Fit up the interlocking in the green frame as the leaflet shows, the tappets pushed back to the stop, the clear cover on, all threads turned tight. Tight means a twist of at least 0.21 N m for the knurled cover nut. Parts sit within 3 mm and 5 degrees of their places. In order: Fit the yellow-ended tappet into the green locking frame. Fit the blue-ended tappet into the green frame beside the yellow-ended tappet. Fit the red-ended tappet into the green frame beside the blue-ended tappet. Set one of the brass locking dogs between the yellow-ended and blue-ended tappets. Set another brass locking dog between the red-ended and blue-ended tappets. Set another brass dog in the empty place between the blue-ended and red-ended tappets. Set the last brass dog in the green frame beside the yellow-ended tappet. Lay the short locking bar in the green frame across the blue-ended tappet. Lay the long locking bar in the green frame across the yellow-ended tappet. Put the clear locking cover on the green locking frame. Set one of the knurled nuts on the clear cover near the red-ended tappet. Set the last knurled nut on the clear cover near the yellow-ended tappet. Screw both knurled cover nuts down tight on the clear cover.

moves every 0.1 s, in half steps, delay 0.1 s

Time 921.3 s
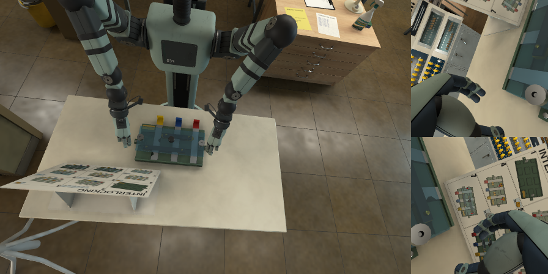C565 R439701332481598492533499405050t513508604i520570605m506571605r491534555e422593389 L536701328517598490544501590050t513492604i520429606m505430605r492466555e570597384

R432494492475438537500 L572496490473556465500
R428500518473438533500 L574500516469556469500
R431502542473446529500 L571500538469550473500
R440500560477456523500 L561500556473540479500e604552585
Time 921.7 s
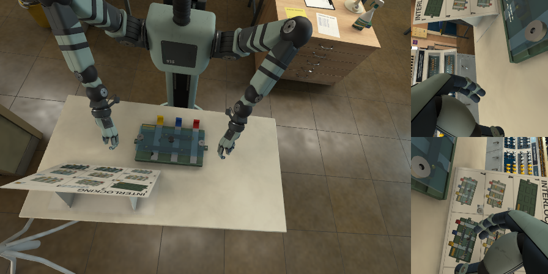C565 R424699328466588466570499428050t513508604i520570605m506571605r491534555e404597396 L552699324531588463576501565050t513492604i520429606m505429605r492466555e587601392

R456500559482466516500 L546502559482528486500e574540578
R471502551488476510500e461516547 L529502549488520492500e533516553
R481502531492488506500e491502520 L519502530494512494500e507498526
R490502512 Le498496508
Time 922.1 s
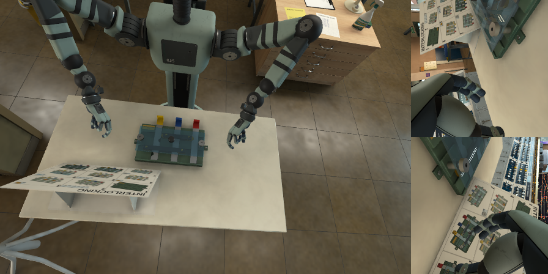C565 R415699339468577446586500448050t513508604i520570605m506571605r491534555e388602409 L562699335528578444589501546050t513492604i520429606m505429605r492466555e602609408

hold
hold
hold
hold
